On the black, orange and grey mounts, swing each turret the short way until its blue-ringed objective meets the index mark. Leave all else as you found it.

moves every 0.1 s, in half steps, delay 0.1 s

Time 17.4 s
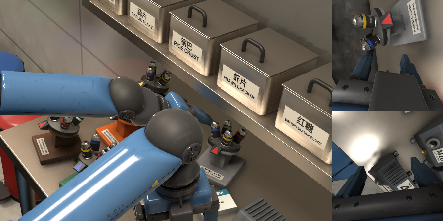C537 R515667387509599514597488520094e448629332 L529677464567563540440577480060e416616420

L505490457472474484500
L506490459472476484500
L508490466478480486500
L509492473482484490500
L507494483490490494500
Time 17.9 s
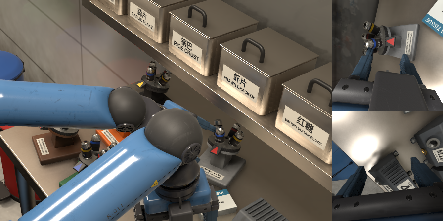C537 R515667387509599514597488519094e448629332 L530675453567563540459576449060e415617416

L504498491494496498500
hold
L501498498498500499500
hold
L500500500
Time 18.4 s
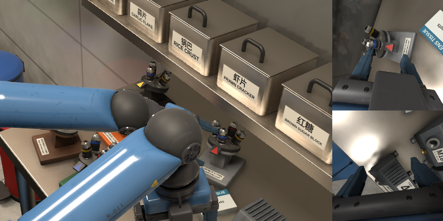C537 R515667387509599514597488520094e448629332 L531674451567563540464574443060e415617415

hold
L494496500
L483488495500500500534
L462472482489496500500
L444452468475488498500
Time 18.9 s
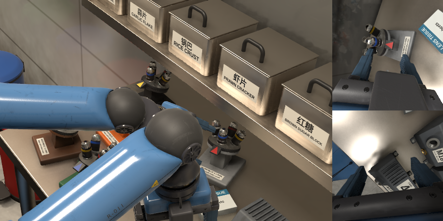C537 R515667387509599514597488520094e448629332 L528672450567564539464573442060e413618414

L427438452446474499500
L418434442424464501500
L434446451436470502500
L456464464462482504500
L479484483481490503500
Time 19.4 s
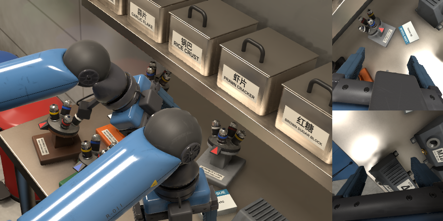C537 R515667387509599514597488520094e448629332 L509656436560578518484533407094e397626412

hold
L500500500500500500500
hold
hold
hold
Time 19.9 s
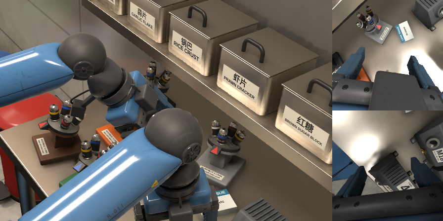C537 R515667387509599514597488520094e448629332 L509656436559579517486531406094e397626412

hold
hold
hold
hold
hold
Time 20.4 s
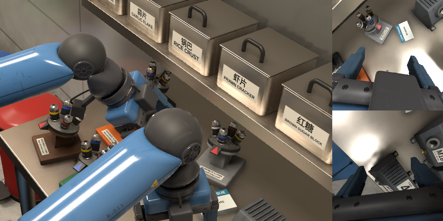C537 R515667387509599514597488520094e448629332 L509656436559579517485531406094e397626412

done
